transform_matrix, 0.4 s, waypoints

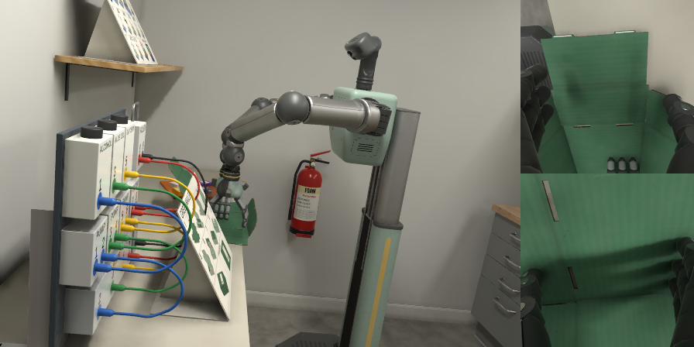R 541 -67 867, 1 1 -100, 3 100 1, 126, tips 0 -76 144, 23 75 146, 0 74 146, -23 74 146. L 527 206 923, -1 0 -100, 99 -15 -1, 116, tips 0 68 145, 23 -66 147, 0 -66 147, -23 -66 147. Base. Camera 579 1816 1451, -9 -97 -21, -99 6 13
right matrix: -0.999 0.033 0.012 0.541 0.033 0.999 0.007 -0.067 -0.012 0.008 -1.000 0.867; gripper: 0.126; thumb: 0.000 -0.076 0.144; index: 0.023 0.075 0.146; middle: 0.000 0.074 0.146; ring: -0.023 0.074 0.146
left matrix: 0.146 0.989 -0.008 0.527 0.989 -0.146 0.004 0.206 0.003 -0.009 -1.000 0.923; gripper: 0.116; thumb: 0.000 0.068 0.145; index: 0.023 -0.066 0.147; middle: 0.000 -0.066 0.147; ring: -0.023 -0.066 0.147
base: 0.000 0.000 0.000

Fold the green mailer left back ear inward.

right matrix: -0.999 0.036 0.002 0.535 0.036 0.999 0.006 -0.070 -0.002 0.006 -1.000 0.854; gripper: 0.118; thumb: 0.000 -0.068 0.148; index: 0.023 0.068 0.149; middle: 0.000 0.069 0.148; ring: -0.023 0.071 0.148
left matrix: 0.304 0.953 -0.005 0.564 0.953 -0.304 0.010 0.208 0.008 -0.008 -1.000 0.875; middle: 0.000 -0.065 0.147
